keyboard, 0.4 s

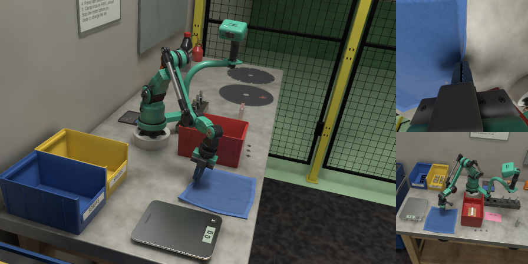R 63 682 969, -20 98 6, -94 -21 26, 2. Camera 1595, 4 47 88, 100 -10 0

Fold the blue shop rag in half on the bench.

> d36 r14 s10 i3 j9 x2
